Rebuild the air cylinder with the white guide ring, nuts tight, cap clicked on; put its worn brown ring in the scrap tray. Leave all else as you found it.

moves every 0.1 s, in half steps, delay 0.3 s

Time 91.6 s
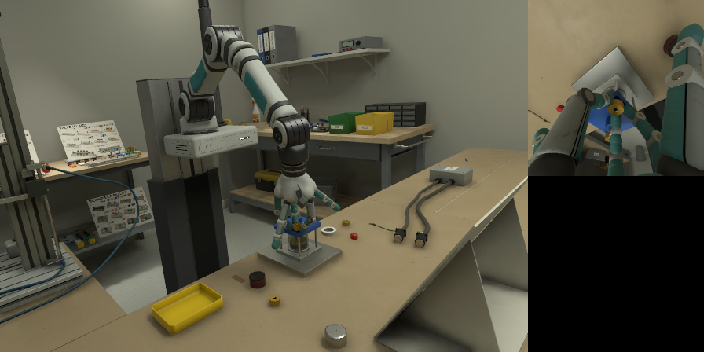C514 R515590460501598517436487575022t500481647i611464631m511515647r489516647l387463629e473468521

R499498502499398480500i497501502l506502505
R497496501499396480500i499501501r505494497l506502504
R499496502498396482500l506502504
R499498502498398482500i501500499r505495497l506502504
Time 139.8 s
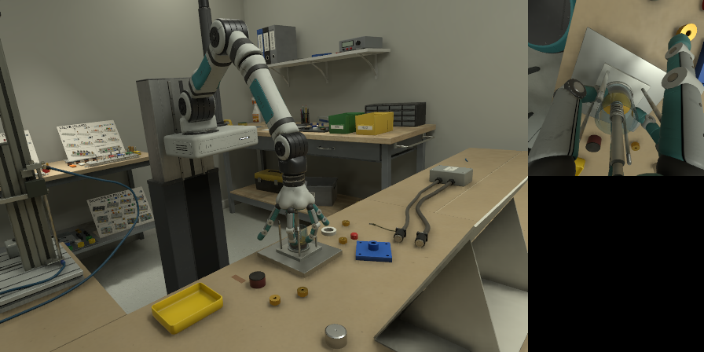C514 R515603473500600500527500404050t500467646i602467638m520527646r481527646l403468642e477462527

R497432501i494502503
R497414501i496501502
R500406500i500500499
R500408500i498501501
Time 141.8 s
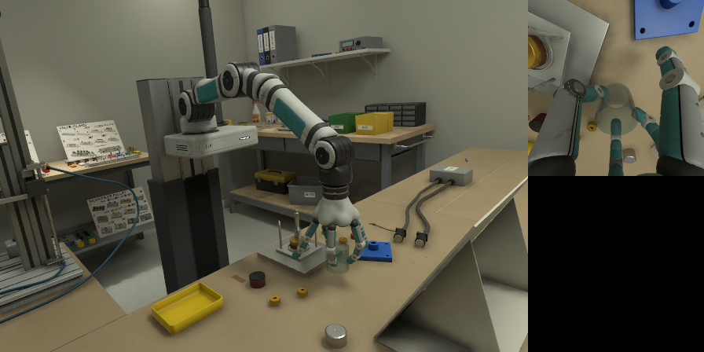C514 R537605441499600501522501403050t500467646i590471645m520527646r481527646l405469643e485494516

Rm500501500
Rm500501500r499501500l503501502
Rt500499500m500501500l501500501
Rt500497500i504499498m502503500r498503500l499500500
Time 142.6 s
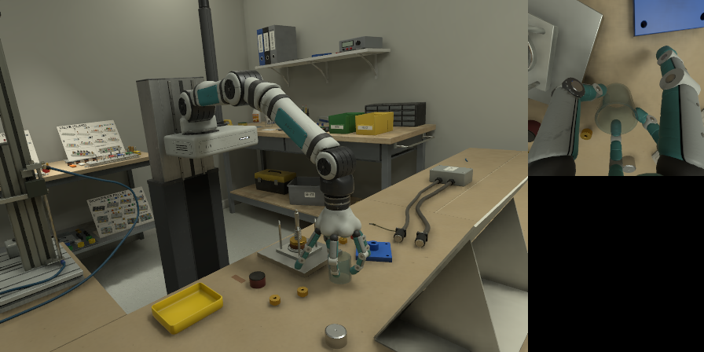C514 R537610441500600500523500403056t500464646i590471645m521529647r479529646l405469643e485500516

R497454503t500499500i510497492r499501500l487496489
R493434508i509497492
R487424519t500501500i507497494m499498500r501499500l489497490
R475424538t500501500i505498496m499499500r500499500
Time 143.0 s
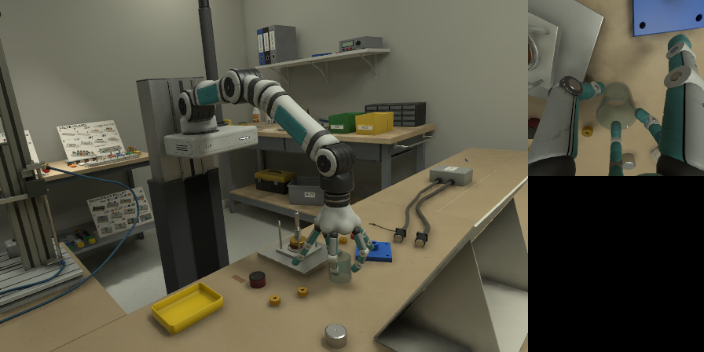C514 R537606441500600500523500403063t500461646i604466636m523532647r477532646l399467639e485499516

R462430556500498500500t500505499i500499500m497496499r503496499l495498495
R452434572t500502500i500500499m499498500r501498500l495498495
R443436585502496501500t500502500i500501500m498498500r501498500
R439446590t500507498i497501503m496494498r504495498l498499498
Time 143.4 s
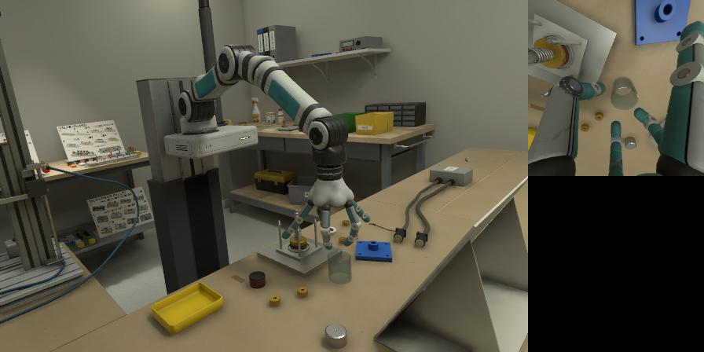C514 R533591446500600499523499403061t500461646i613463629m523531647r477531646l392465634e483482519

R440460587502498501500t500501500i501500499m499499500r501500500l495498496
R453482570502498501500t500498501m501502501r499501501l496499496
R468506546502498501500m502503501
R483516523r499501501l497499498
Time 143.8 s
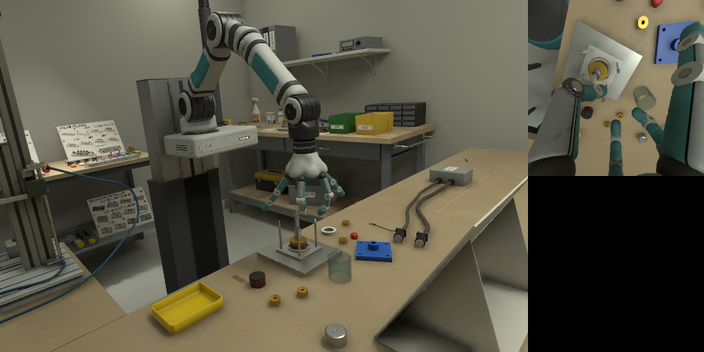C514 R521579464500600499525499403051t500467645i611464631m519527646r480527645l392465634e475457530

hold
R497502503
hold
hold
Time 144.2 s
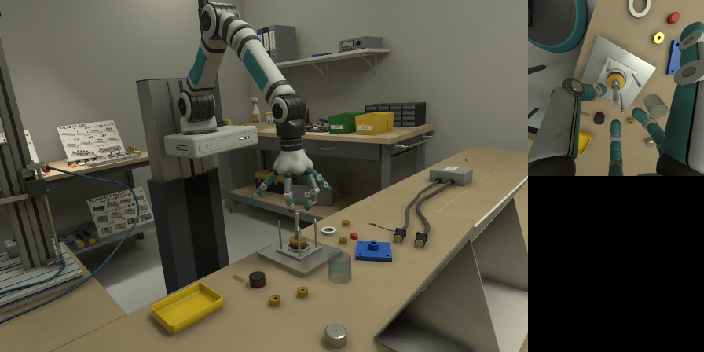C514 R515580473500600499526499403056t500463647i612464629m521529647r478529647l387463629e471449536

hold
R497518501
R497540501
R499558502
R499568502
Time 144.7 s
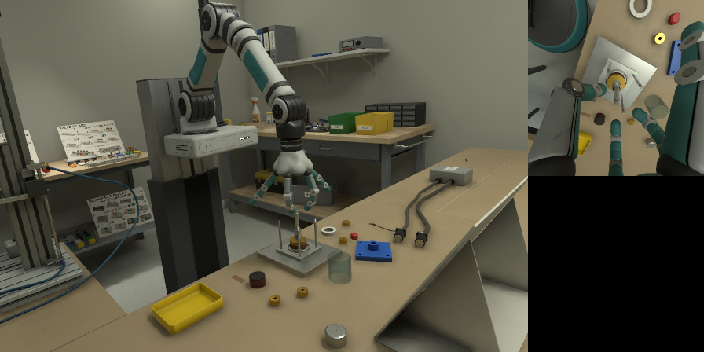C514 R515580473500600500526500403057t500463647i612464629m521529646r478529647l388464630e471449536

R497572501
R498568499
R498554499
R497538501
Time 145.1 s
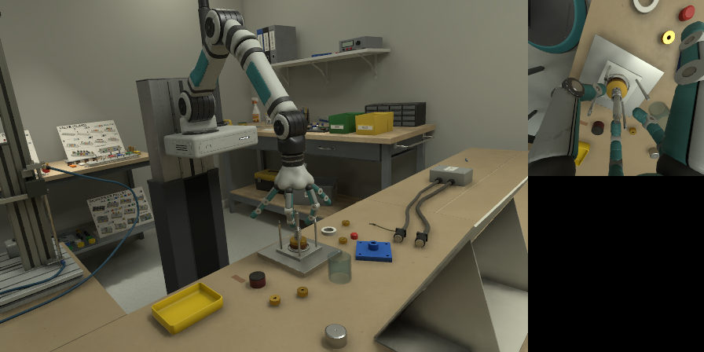C514 R515592473500600500526500403057t500463647i612464629m521529646r478529647l388464630e474456531

R497518501
hold
hold
Rt500502500m499499500r501498500
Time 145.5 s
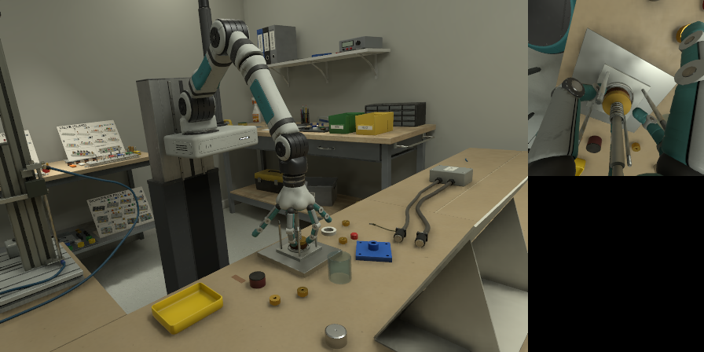C514 R515603473500600500526500403057t500463647i612464629m521529646r478529647l388464630e477463527

Rt500505500m497496500r503496500
Rt500505500r503496500
Rt500505500m497496500r503496500
Rt500505500m497496500r503496500
Rt500505500m500499500r504496500
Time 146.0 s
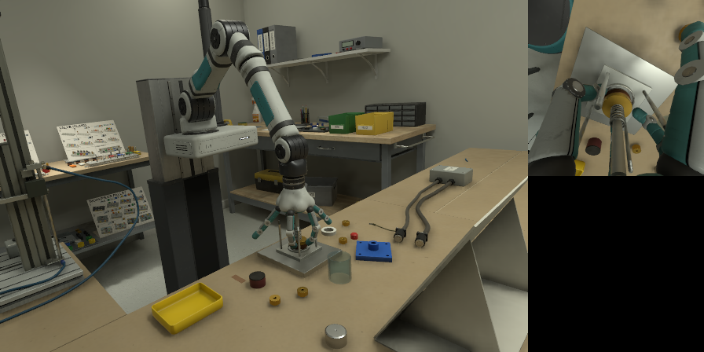C514 R515605473500600500526500403053t500465647i612464629m520528647r479528647l388464630e478463527

Rt500503500r501500500
Rt500505498i500500501m497496498r503496498
Rt500509495i498501503m493491496r506492495l503501502
Rt500513494i494502505m491489495r508489494l506502505
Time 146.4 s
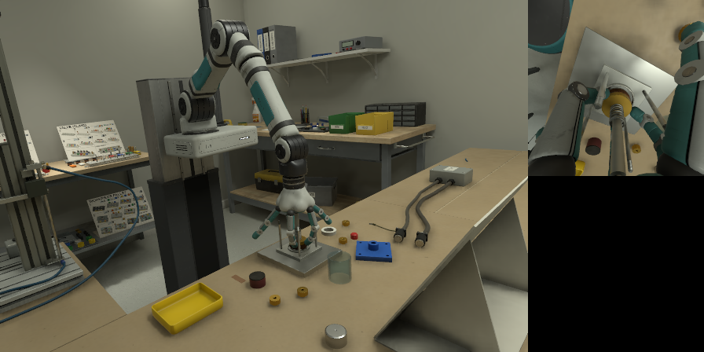C514 R515605473500600500526500403044t500471647i612464629m519525647r482524648l388464630e478463527

Rt500512494l508502506
Ri491503507l505502504
Ri495501504l502501502
Ri497501502
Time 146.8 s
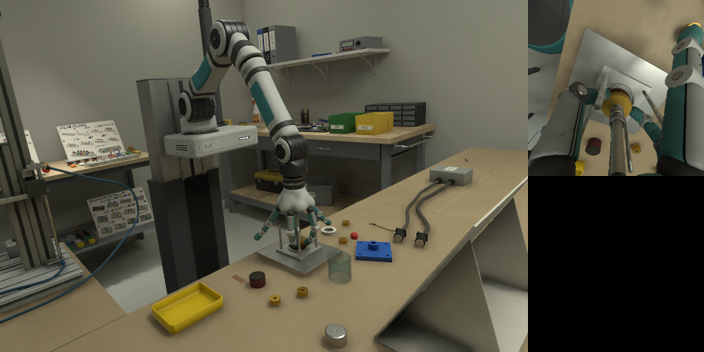C514 R515605473500600500526500403042t500472646i608465633m518524646r483524647l395466636e478463527

Rl500500499
R499496502
R499490502i498501501l502501501
R497480501i496501502l506502504
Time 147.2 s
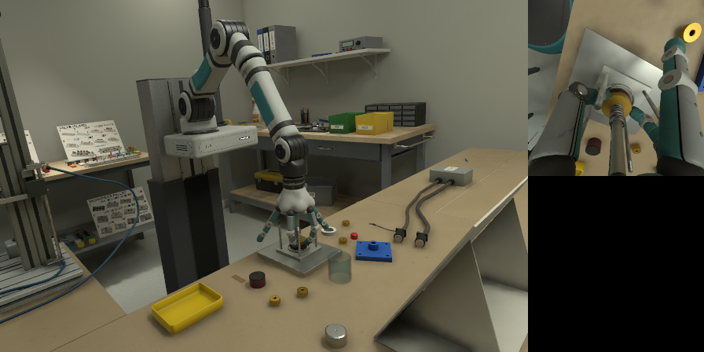C514 R515605473500600500526500403042t500472646i600468640m518524646r483524647l400468640e478463527

R497466501
R497456501i496501502
R497444501i496501502
R498436499
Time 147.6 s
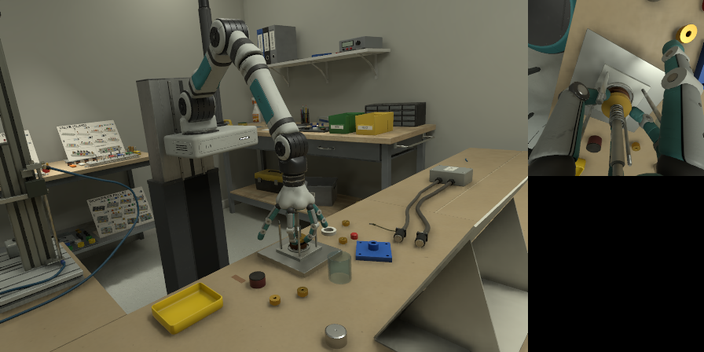C514 R515602473500600500526500403042t500472646i597469642m517524646r483524647l404469642e477462527

R500434500i496501502
R499436502
R497434501
R500438500
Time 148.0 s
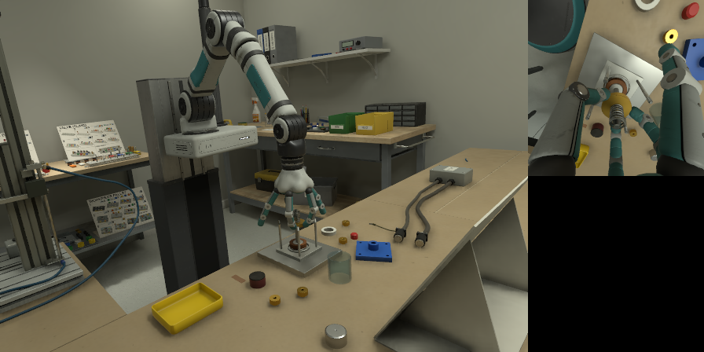C514 R515590473500600500526500403042t500472646i593470644m517524646r483524647l407470644e474455531

R515452499500494500500
R537474497502490501500
R569504493502482501500
R593532492500476500500
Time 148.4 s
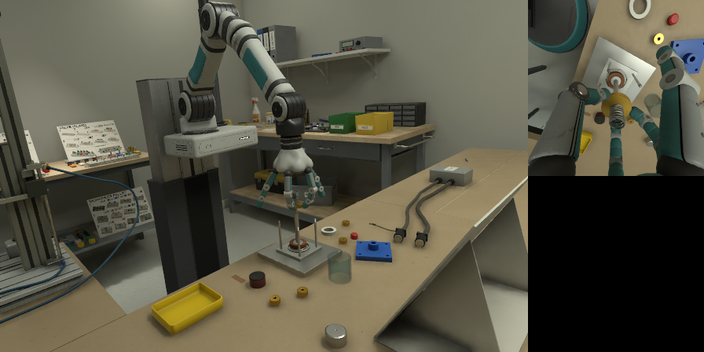C514 R516577473500600500527500404042t500472646i590470645m517524646r483524647l407470644e471449537

R604550490498472499500
R606558490498470499500
R605564492501472498500
R602566491501474498500
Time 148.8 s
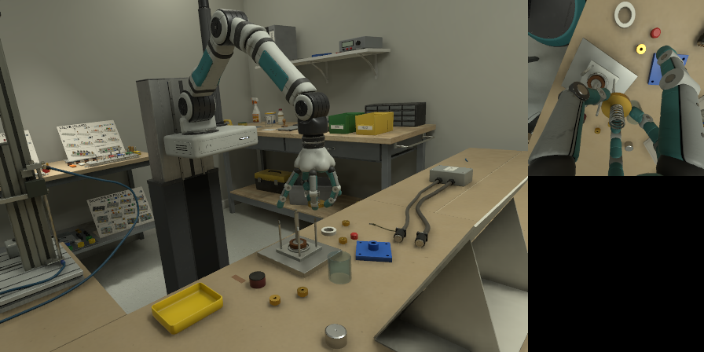C514 R529579472500600500538501408042t500472646i590470645m517524646r483524647l407470644e478455535

R591564491499476497500
R577556492499478497500
R555544495499484497500
R533532497499490497500
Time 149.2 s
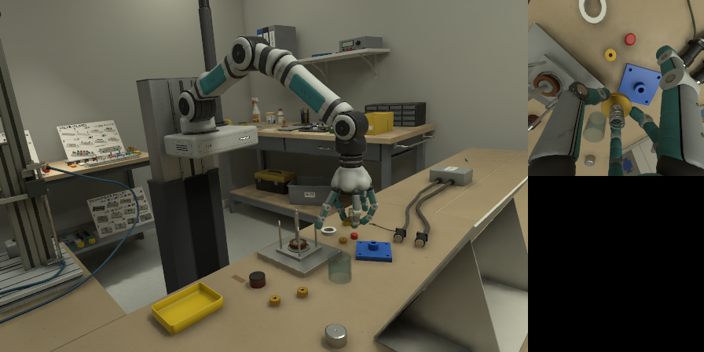C514 R555595470499600501559501419042t500472646i590470645m517524646r483524647l407470644e492475530

R514516497
hold
hold
hold
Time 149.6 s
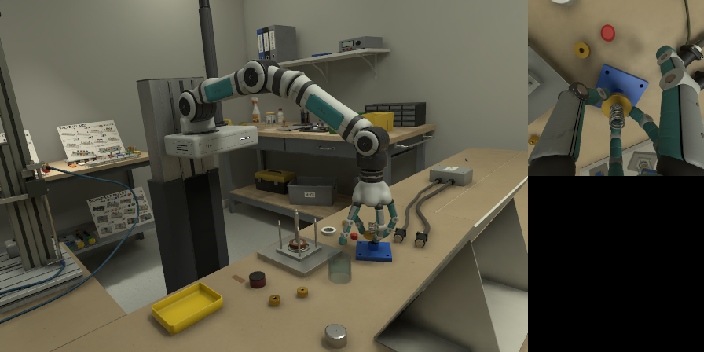C514 R566604469500600501567501426042t500472646i590470645m517524646r483524647l407470644e499492529

hold
R498510499
R498524499t500509496i499500500m494493496r506492496
R498520499t500503499m498498499r502497499
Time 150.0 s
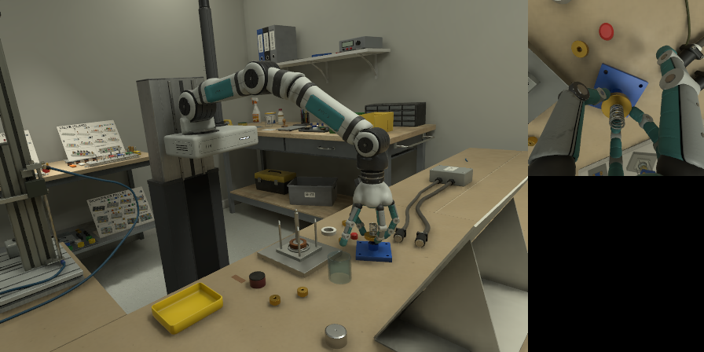C514 R566604469500600500567500426042t500472646i590470645m517524646r483524647l407470644e499494529

R498506499t500499500i501500500m500501500r500501500
Ri501500500r500501500
Rm501501500r500501500
Rt500499500r500501500
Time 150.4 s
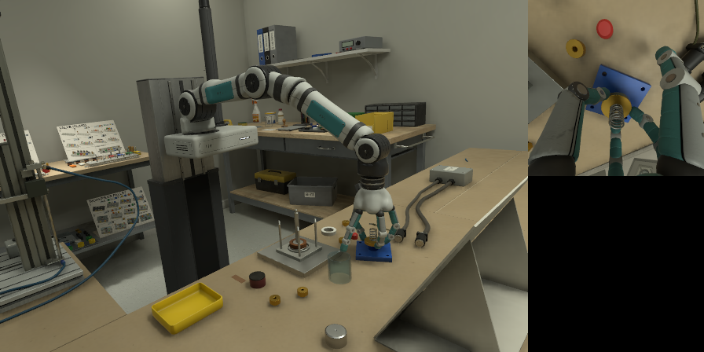C514 R567608468500600500567500426043t500471646i589471645m518524646r482524647l407470644e500497529

Rt500497500m502502500r498503500
Rt500494500i507498496m503504500r497504500l494498496
Ri513496492m502503500l489496493
Rt500497500i516495489l489496492
R497494501i513496491l490497493
R497476501i510497492
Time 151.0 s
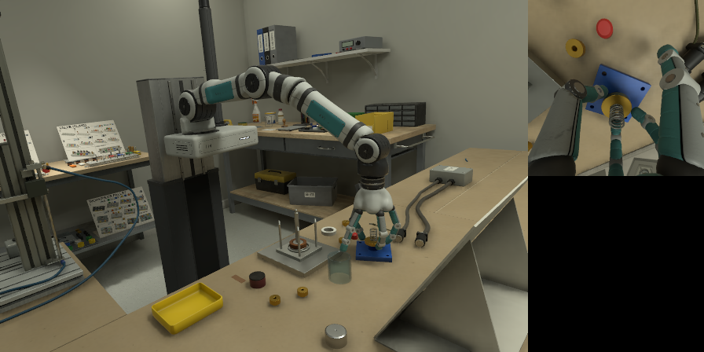C514 R567608468500600500567500426053t500466647i594469643m520528647r480528647l404469642e500497529

R497456501i506498495l494498495
R496438500i503499497l496499497
R485432501500502500500t500499500i504499496m501501500r499501500l496499497
R454432504500512500500l496499496
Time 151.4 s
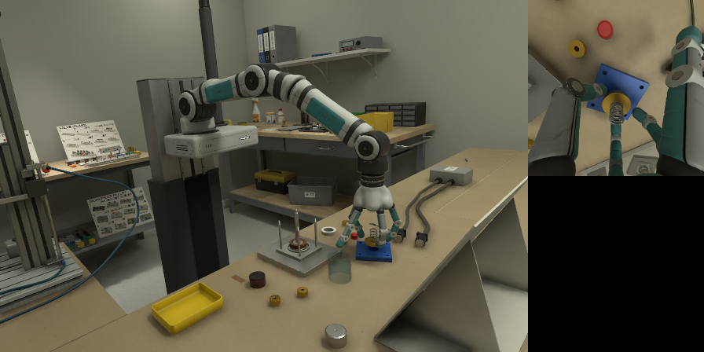C514 R567606468500600500567500426056t500464647i610464632m521529647r479529647l395466636e499495529

R420436509500520500500l496498496
R398444511500526500500
R384454513502530501500
R380462513501532503500l497499497
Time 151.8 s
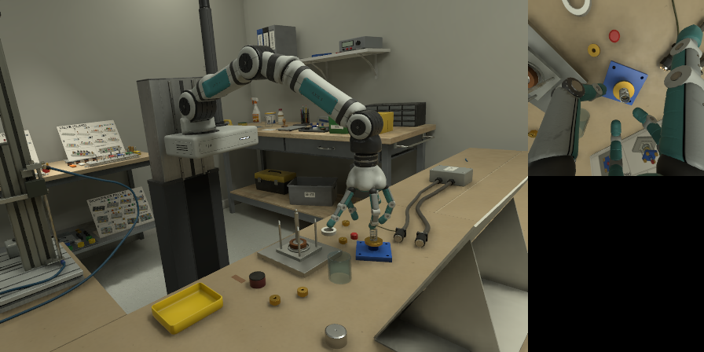C514 R560591469501600500562499422058t500463647i610464632m522530647r478530647l391465633e496482531

R381468511501532503500
R389476512502528501500
R402484511500524500500
R427492507499518502500
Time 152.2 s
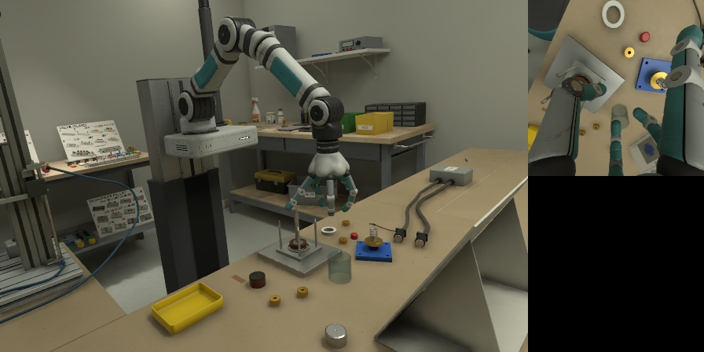C514 R536582471500600499543499410058t500463647i610464632m522530647r478530647l389464631e483460534

R451500505501512503500
R476502502502506501500
hold
hold
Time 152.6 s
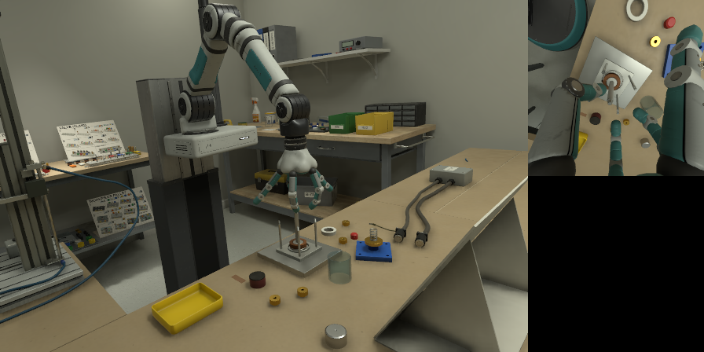C514 R517579473500600500528499404058t500463647i610464632m522530647r478530647l389464631e472450536

hold
hold
R497522503
R497546503
R497564501
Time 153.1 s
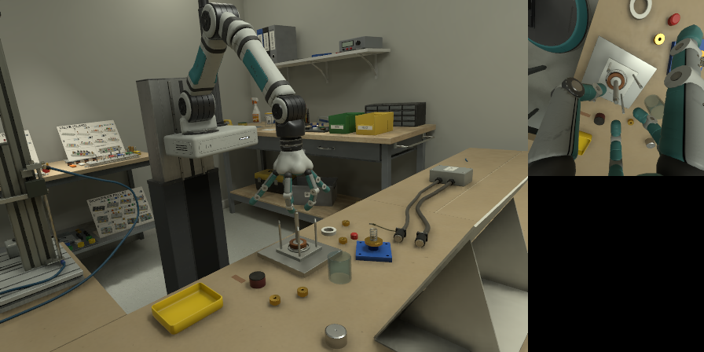C514 R515579473500600500527500404058t500463647i610464632m522530647r478530647l389464631e471449536

R498574499
R497578501
R497574501
R498558499
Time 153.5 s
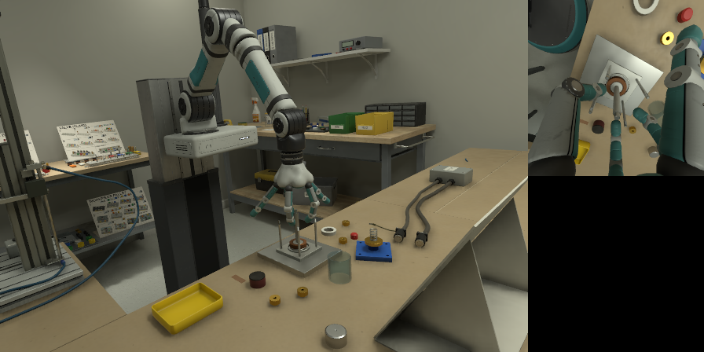C514 R515590473500600500527500404058t500463647i610464632m522530647r478530647l389464631e473454533

R497540501
R497520501
hold
hold
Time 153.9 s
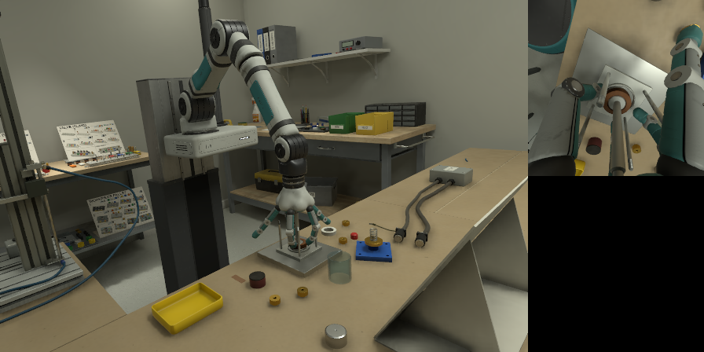C514 R515605473500600501527501404058t500463647i610464632m522530647r478530647l389464631e477463527

Rt500502500i502499497m499498500r502498500
Rt500505500m497496500r504495500
Rm497496500
Rt500505500m497496500r504495500
Rt500505500m497496500r504495500
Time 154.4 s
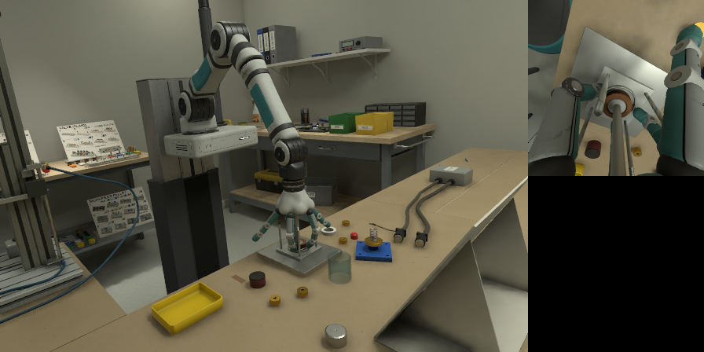C514 R515607473500600500527500404058t500463647i610464632m522530647r478530647l389464631e478465526

Rt500505500m497496500r504495500
Rt500502499m498498499r502497498
Rt500504498i502499498m497496498r503496497l501501501
Ri499500501l503501503
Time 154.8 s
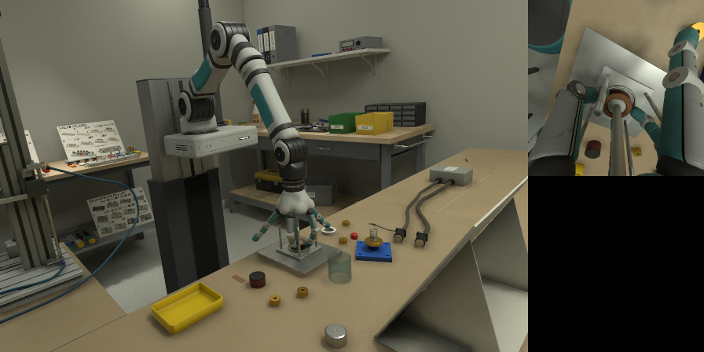C514 R515607473500600500527500404045t500470647i609465633m518525647r482524648l389464631e478465526

Ri498501502l504501504
Ri498501502m498497498l504501503
hold
hold
R499492502
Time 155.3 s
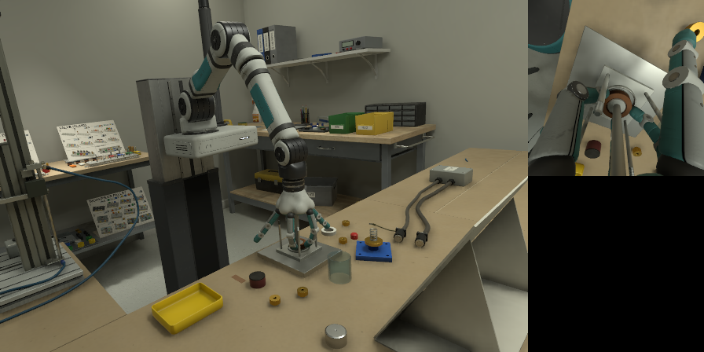C514 R515607473500600500527500404044t500470647i607465635m518525647r483524647l393465635e478465526

R499484502i498500501l498499498
R497470501
R497454501
R497432501i497501502r502497499l496499497
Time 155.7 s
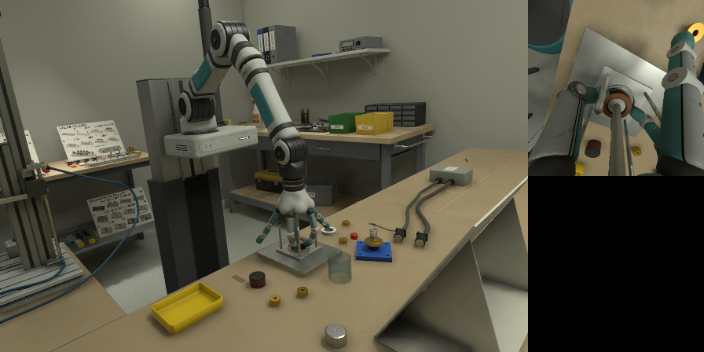C514 R515606473500600500527500404044t500470647i606466636m518525646r483524647l399467639e478464526

R497418501i496502503
R499412502
R497414501499502502500
R492424497499504502500
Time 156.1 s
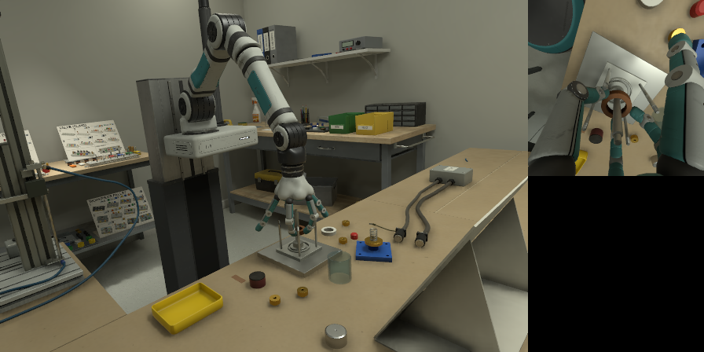C514 R515594473500600500527500404044t500470647i602466638m518525646r483524647l400467640e475458530

R483440487500506500500
R459468468502516501500
R436492449502526501500
R417512435500534500500
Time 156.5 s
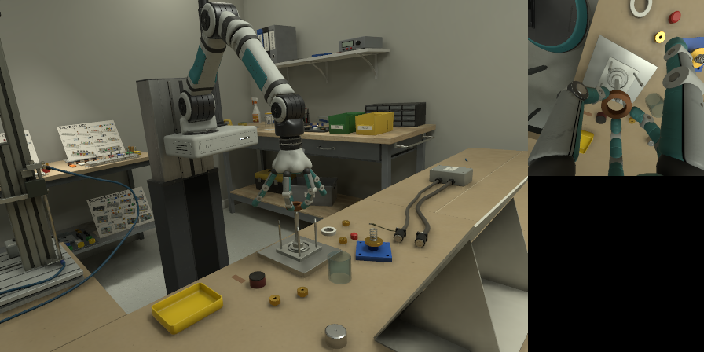C514 R514577473500600499525499403044t500470647i600468640m518525646r483524647l399467639e471449537

R407520427498538499500
R404526426500540500500
R406530427500540500500
R407534427500540500500
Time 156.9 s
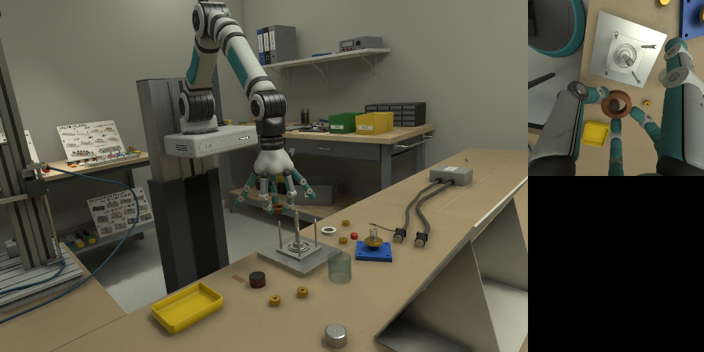C514 R500577461500600500504500400044t500470647i600468640m518525646r483524647l399467639e465449533

R407536429498538499500
R407538429497538501500
R409540430497538501500
R411544431499538502500
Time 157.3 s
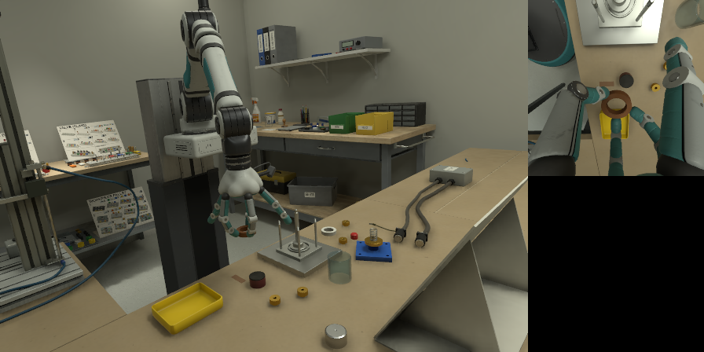C514 R480584444500600501474501404044t500470647i600468640m518525646r483524647l399467639e457456522

R414548434500536500500
R423548442498532499500
R437544451497526501500
R459538468497518501500
